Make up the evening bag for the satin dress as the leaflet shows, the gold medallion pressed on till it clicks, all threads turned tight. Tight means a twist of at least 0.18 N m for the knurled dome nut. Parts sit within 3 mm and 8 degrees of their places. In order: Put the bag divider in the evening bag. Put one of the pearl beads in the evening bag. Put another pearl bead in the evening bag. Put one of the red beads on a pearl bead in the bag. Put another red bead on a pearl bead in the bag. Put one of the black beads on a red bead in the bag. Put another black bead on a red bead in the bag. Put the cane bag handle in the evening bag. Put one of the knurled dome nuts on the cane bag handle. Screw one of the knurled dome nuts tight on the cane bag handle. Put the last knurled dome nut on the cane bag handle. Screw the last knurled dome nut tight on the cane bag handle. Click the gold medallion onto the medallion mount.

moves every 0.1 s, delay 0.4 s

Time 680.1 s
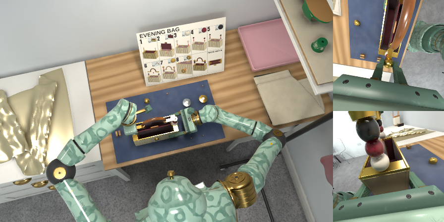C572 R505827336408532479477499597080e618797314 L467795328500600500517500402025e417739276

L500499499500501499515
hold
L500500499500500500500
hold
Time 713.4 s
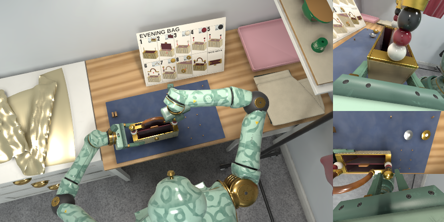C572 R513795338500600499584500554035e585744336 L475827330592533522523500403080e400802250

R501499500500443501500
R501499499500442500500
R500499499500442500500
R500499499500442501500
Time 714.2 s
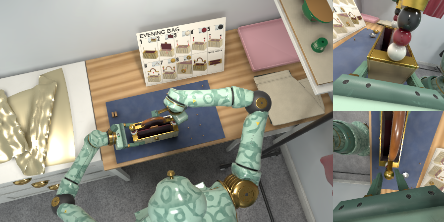C572 R513795338500600500438500579035e585739334 L475827330592533522523500403080e400802250

R501499499500441501500
R501499499500444500500
R500499499500461500500
R500499499500483500500
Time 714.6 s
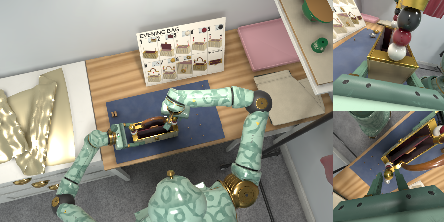C572 R513795338500600499400500507035e585737334 L475827330592533522523500403080e400802250

hold
hold
R500499500500500500482
hold
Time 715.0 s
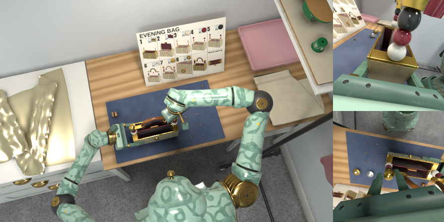C572 R513795338500600499422500438035e585735333 L475827330592533522523500403080e400802250

hold
hold
R500499499500502500500
R500499499500519500500
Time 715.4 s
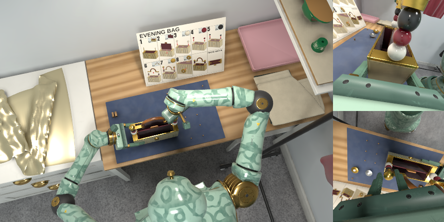C572 R513795338500600499424500435025e585735333 L475827330592533522523500403080e400802250

R500500499500541500500
R500500499500554499500
R500500499500558499500
R501500500500559499500
R501500500501558499500
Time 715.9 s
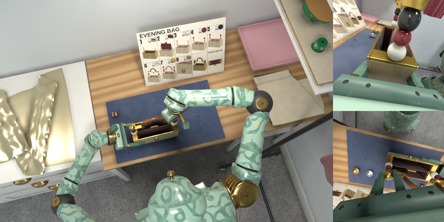C572 R513795338500600499418500443025e585736333 L475827330592533522523500403080e400802250

R501500500501557499500e501500500
R501500499500558499500
R501500499500559499500
R501500499500558499500
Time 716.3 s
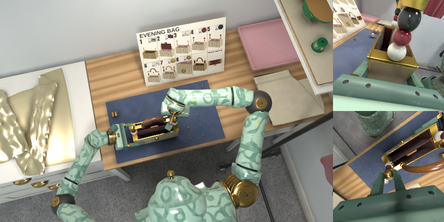C572 R513795338500600499402500520025e585738334 L475827330592533522523500403080e400802250

R501500499500558499500
R501500499500558499500
R501500499500558499500
R501500499500558499500
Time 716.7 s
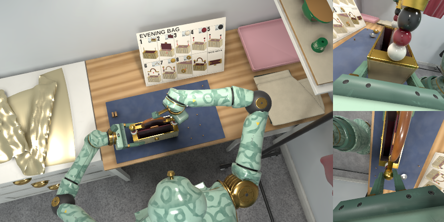C572 R513795338500600499458501591025e585739334 L475827330592533522523500403080e400802250

R501500499500559499500
R501500499500558499500
R501500499500558499500
R501500499500557499500
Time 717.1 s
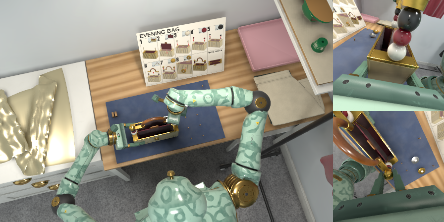C572 R513795338500600499529501596025e585741335 L475827330592533522523501403080e400802250

R501500499500558499500
R500500498500558499500
R500500498500557499500
R500500498500558499500
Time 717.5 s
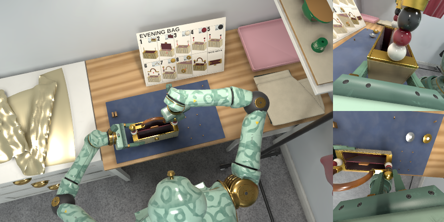C572 R513795338500600499591501542025e586744336 L475827330592533522523501403080e400802250

R500500499500558499500
R500500499500558499500
R500500499500558499500
R499500499500558499500
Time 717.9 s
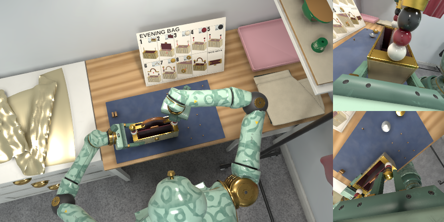C572 R513795338499600499592500460025e586748337 L475827330592533521523500403080e400802250

R499500499500557499500
R499500499500556500500
R499500500500539501500
R500500500500517501500
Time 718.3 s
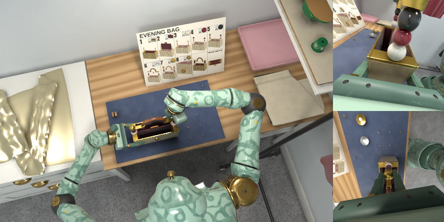C572 R513795338500600500532500405025e585752338 L475827330592533522523500403080e400802250

hold
hold
R500500500500499500510
hold
